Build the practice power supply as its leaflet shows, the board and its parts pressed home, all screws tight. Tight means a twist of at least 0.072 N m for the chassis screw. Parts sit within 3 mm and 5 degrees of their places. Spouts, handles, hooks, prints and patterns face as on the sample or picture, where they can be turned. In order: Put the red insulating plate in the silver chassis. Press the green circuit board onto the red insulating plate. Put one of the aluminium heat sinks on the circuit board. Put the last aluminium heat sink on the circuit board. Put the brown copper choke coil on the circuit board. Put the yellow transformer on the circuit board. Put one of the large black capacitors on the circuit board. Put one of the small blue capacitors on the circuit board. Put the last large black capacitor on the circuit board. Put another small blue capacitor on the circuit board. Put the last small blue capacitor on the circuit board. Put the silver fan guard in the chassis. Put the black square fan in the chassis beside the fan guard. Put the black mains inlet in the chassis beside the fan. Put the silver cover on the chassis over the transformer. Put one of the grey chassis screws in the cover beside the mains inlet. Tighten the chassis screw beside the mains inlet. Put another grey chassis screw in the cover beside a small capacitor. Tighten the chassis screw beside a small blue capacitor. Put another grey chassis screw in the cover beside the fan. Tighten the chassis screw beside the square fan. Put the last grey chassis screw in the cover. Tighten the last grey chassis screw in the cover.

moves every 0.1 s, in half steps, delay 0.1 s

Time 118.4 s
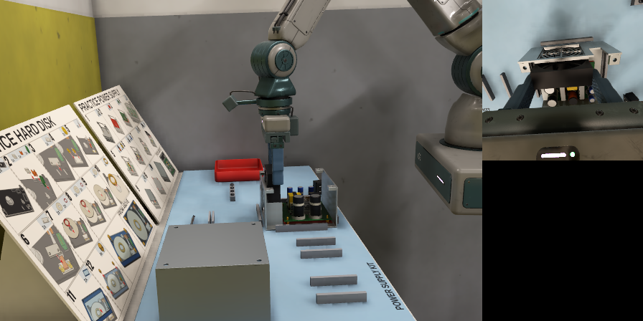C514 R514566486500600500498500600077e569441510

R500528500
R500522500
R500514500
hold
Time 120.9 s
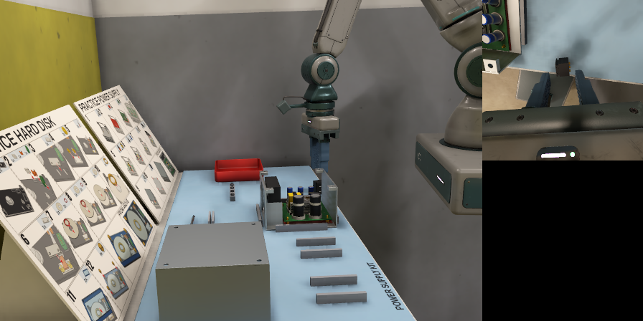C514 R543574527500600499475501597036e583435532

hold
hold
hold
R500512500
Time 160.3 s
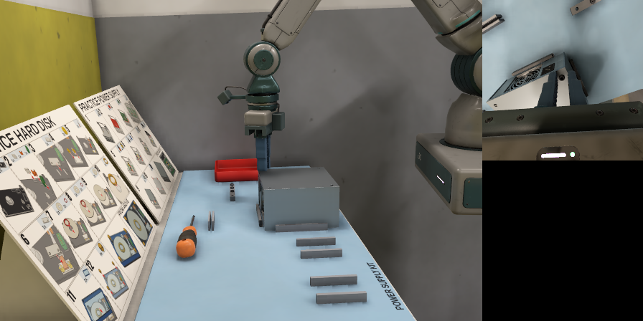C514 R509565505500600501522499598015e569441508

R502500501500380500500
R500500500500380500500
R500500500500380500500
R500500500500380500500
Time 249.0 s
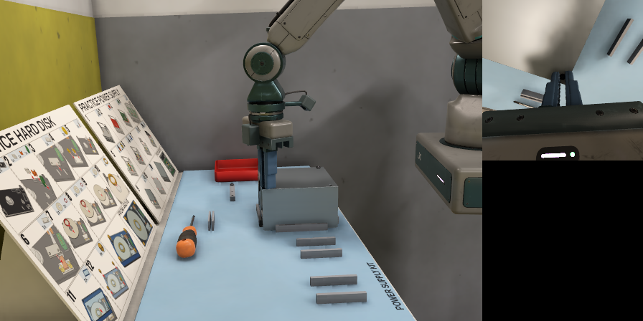C514 R510566473500600501538501408007e576449464

R502500501500538500500
hold
hold
hold
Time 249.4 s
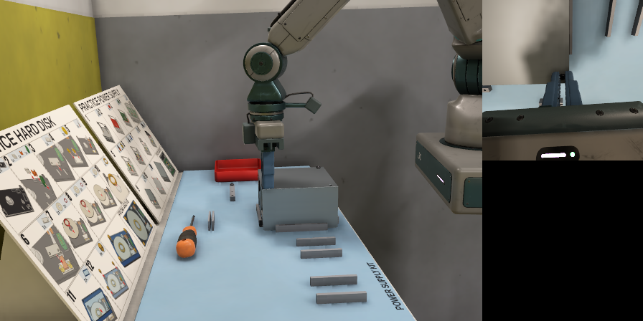C514 R510566473500600501508501400007e577450461

hold
R502500501500500500510
R502500501500500500508
hold
hold
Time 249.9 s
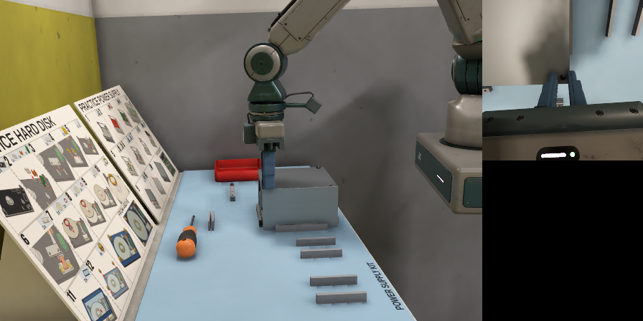C514 R510566473500600501508501400015e577450461

R499490502500494500500
R499472502500486500500
R495462516500462500500
R489466537500430500500
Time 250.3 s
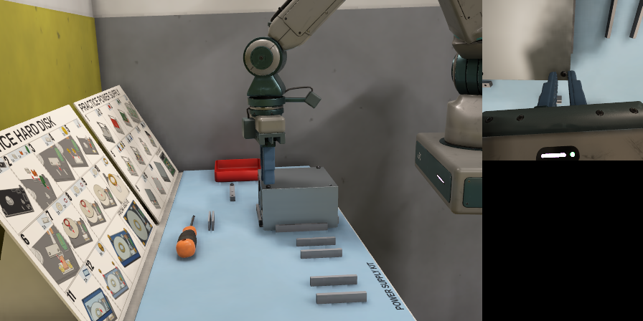C514 R510562473500600501515501401015e578449462

R484480558500406500500
R479494567500392500500
R478508576500386500500
R475516586500384500500
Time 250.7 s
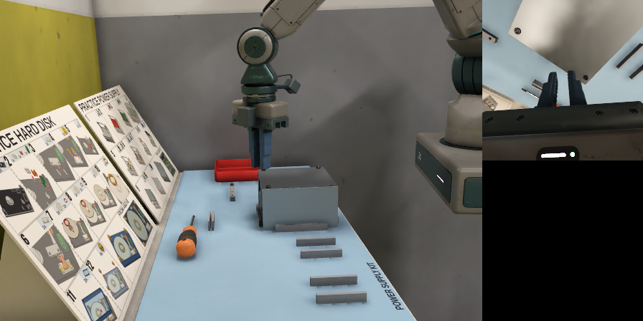C514 R506559485500600501575501433015e575444474

R472520594499384502500
R470522595499384502500
R473524595500384500500
R473524595500384500500
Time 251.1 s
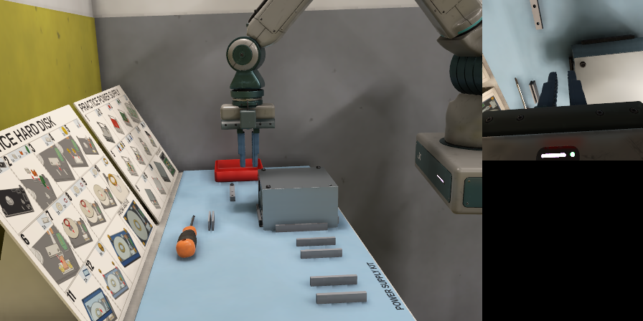C514 R501563505500600500599500510015e567445491

R473522595500386500500
R473522595502386501500
R474524588502384501500
R478526579500384500500
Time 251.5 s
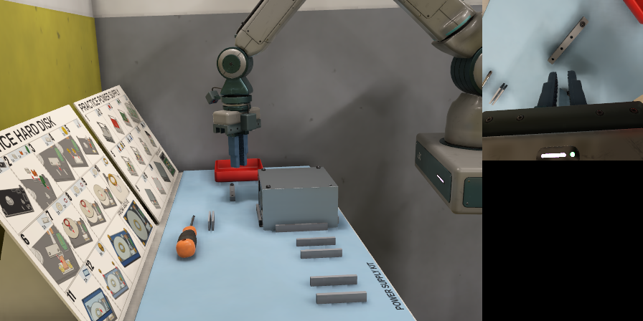C514 R495568524500600500560500580015e560449509

R481532568500390500500
R483542560502400501500
R487546543502420501500
R493540522500448500500
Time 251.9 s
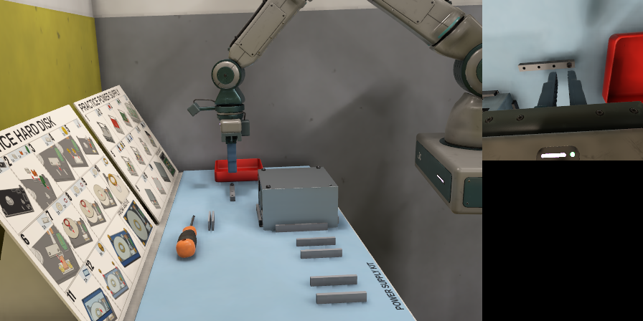C514 R491575538500600501489500599015e556456525

R498528506500474500500
hold
R500502500
hold
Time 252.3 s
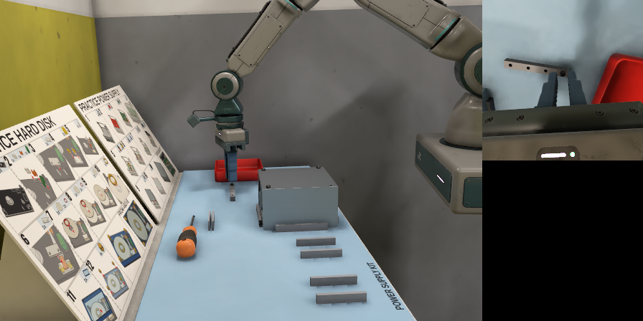C514 R491580540500600500471500596015e553460529

hold
R500508500
R500516500
R500518500
R500514500
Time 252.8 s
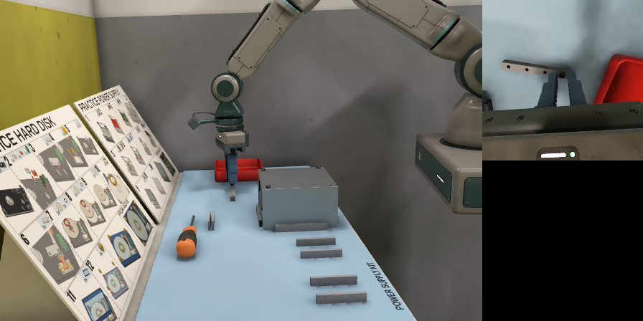C514 R491582540500600500472500596015e553461529

R500508500
hold
hold
R500500500500498500485
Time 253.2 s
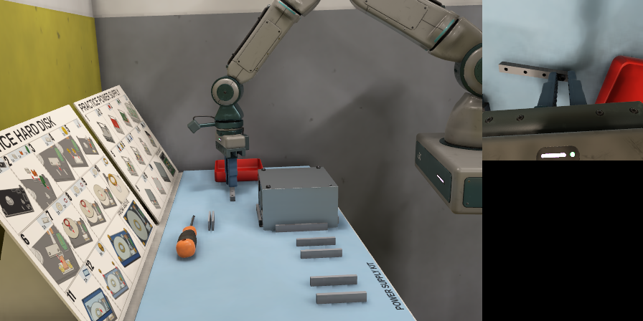C514 R491584540500600500472500596015e552462530

hold
hold
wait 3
R500488500
R500476500
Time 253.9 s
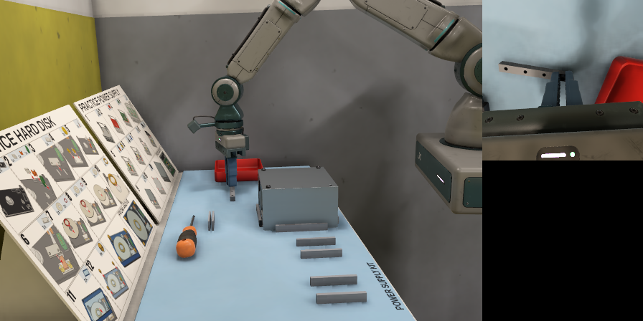C514 R491584540500600500471500596008e552462530

R501466498499488502500
R506460492500472500500
R520450477500448500500
R531446459500426500500
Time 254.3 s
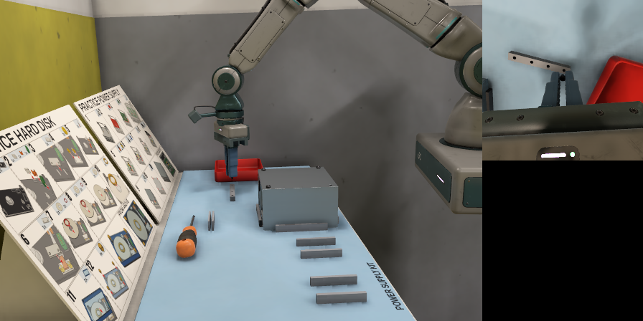C514 R492576539500600500458500591008e555458530

R540452447500408500500
R543464443500398500500
R549474435500394500500
R556476427500394500500
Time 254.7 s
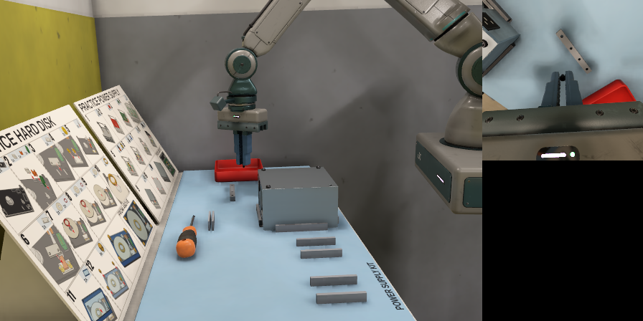C514 R500567528499600500411499545008e563449530

R560478420501394498500
R563478417501394498500
R564480415498394499500
R564478415498394499500
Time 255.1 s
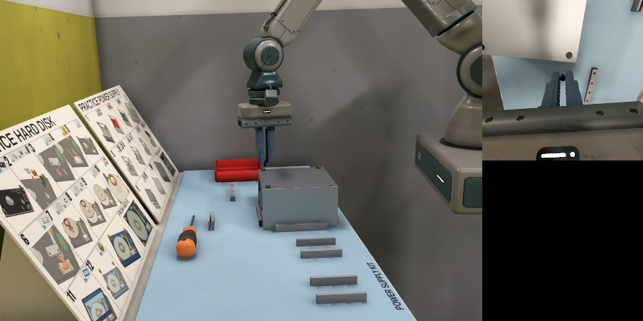C514 R512563511499600501405500470008e571442529

R566478417498394499500
R564480415500394500500
R563480417500394500500
R560482420500394500500
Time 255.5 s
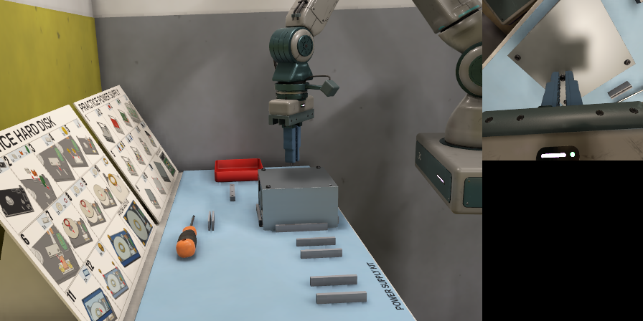C514 R525558493499600500452500412008e577437527

R554488428498394499500
R547498438500396497500
R540512447498404499500
R534526455500418500500
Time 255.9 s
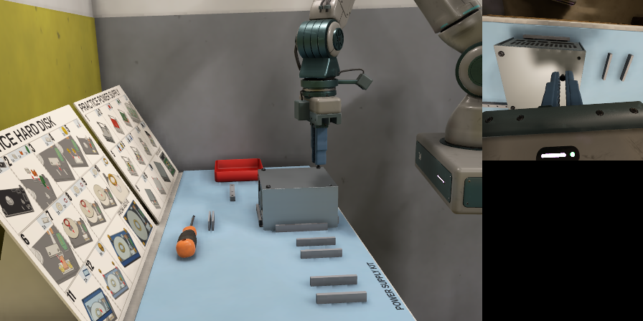C514 R536556478500600500526500403008e578436527

R521532473500446500500
R508530489500470500500
R501518498500488500500
R500506500500496500500
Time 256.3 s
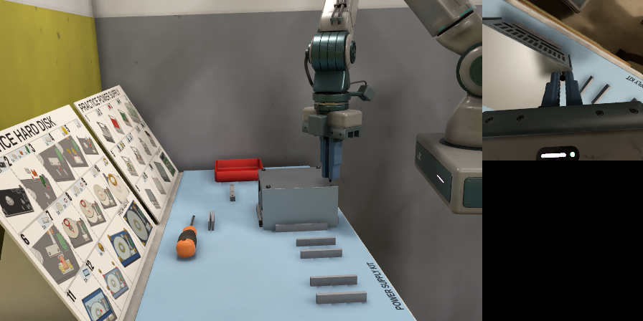C514 R539562473499600500558500419008e572441526

R500500500
hold
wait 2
R500502500
R500506500
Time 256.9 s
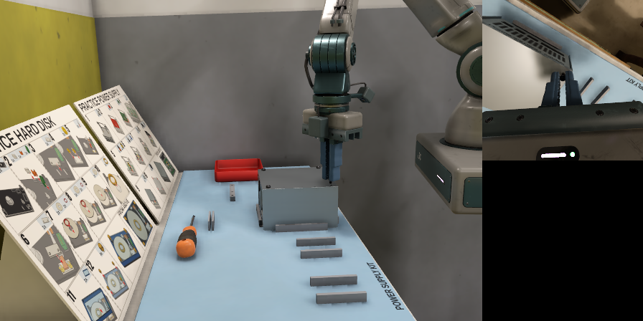C514 R539563473499600500559500419008e571441526

R500510500497500500500
R500510500
R500508503500500500500
hold
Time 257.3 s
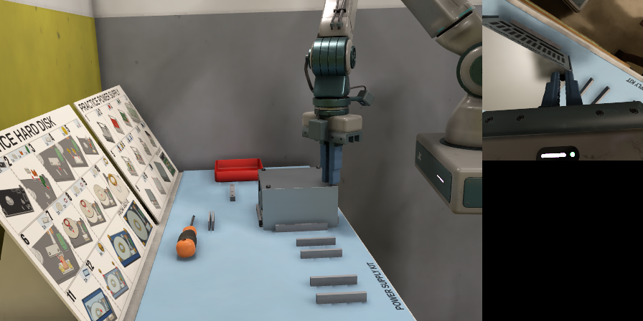C514 R539564473499600499559500419008e570442526

R500500500500500500500
hold
hold
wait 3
R499500502500546500500
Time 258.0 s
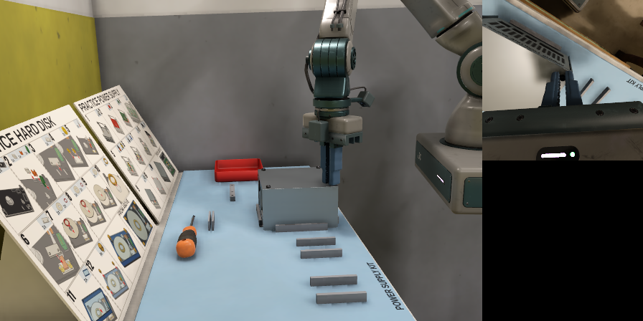C514 R539565473499600499559500419008e570442526

R499500502500594500500
R499500502501618498500
R499500502501620498500
R499500502503618500500
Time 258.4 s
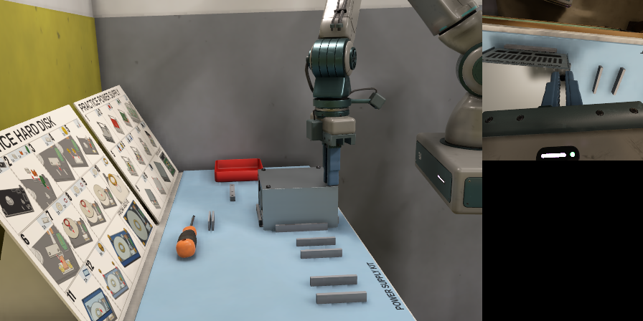C514 R540565473499600499510499400008e572439521

R499500502503618500500
R499500502502618501500
R499500502500618500500
R499500502500618500500
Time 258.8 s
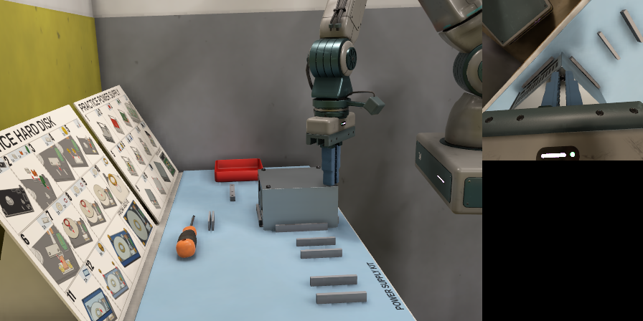C514 R540565473500600500432499427008e576435511

R500500503500618500500
R500500503501618498500
R500500503501618498500
R500500503501618498500
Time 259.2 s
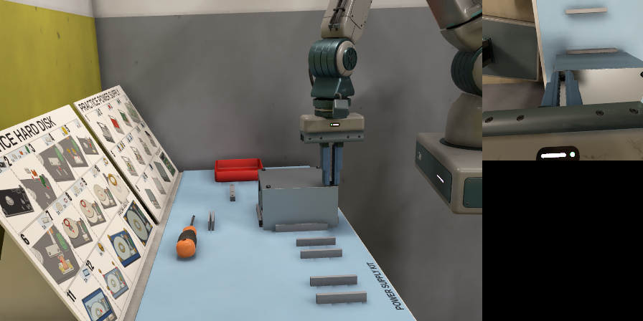C514 R540565473500600499400500503008e579433504

R500500503501618498500
R500500503501618498500
R500500503500618500500
R500500503500618500500
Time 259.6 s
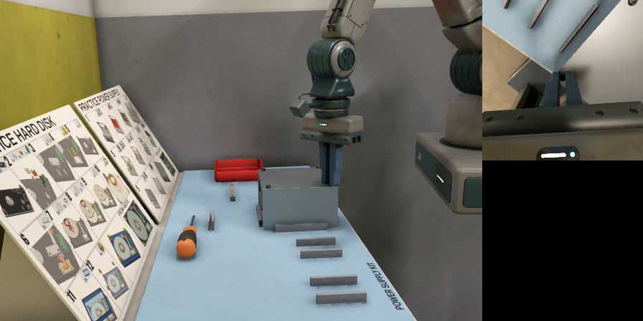C514 R539565473500600500436500577008e582432497

R500500503501618498500
R500500503501618498500
R500500503501618498500
R502500501500618500500
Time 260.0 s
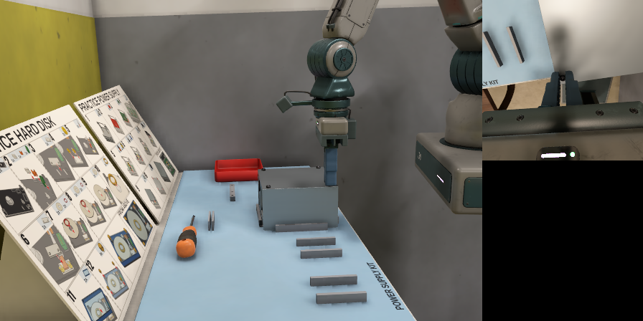C514 R539565473500600500516500599008e585432491

R502500501500618500500
R502500501500618500500
R502500501500618500500
R500500503500618500500
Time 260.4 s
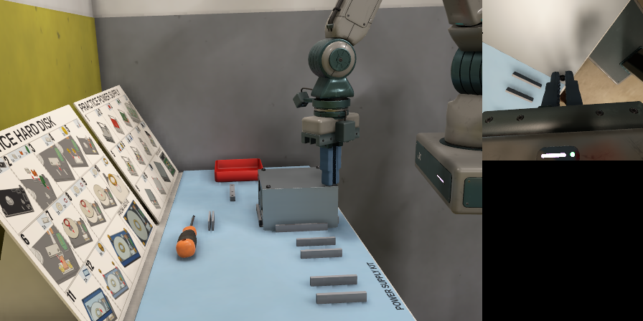C514 R540565473500600500585500553008e587432484

R499500502500618500500
R499500502501616498500
R499500502501616498500
R499500502500618500500
